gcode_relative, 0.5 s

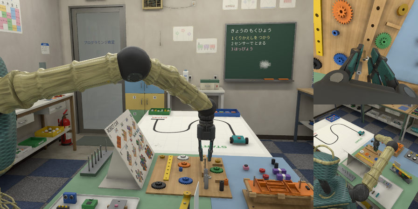R 878 -517 838, 0 0 -100, 67 -74 0, 24. Base. Camera -64 -1298 1309, 63 76 -18, 77 -64 -1

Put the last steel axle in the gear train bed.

G91 G1 X0.0 Y0.9 Z-17.4
